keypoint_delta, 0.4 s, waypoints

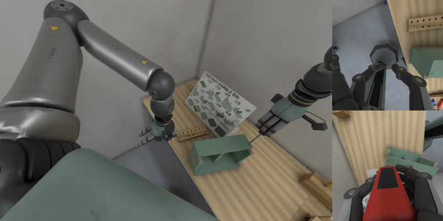R 415 423 263, 0 100 -3, -89 -2 -45, 36, tips 0 -26 144, 23 26 147, 0 28 145, -23 22 146. L -13 517 257, -1 100 0, 100 1 8, 16, tips 0 18 145, 23 -103 129, 0 -16 147, -23 -102 129. Base. Camera 775, 0 77 64, 100 0 0

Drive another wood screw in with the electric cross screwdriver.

R500508500486500493513501506t500536482i500473490m500489498r500477491 L500500500496500499505500500t500500500i500500501m500500500r500501500 B500500500
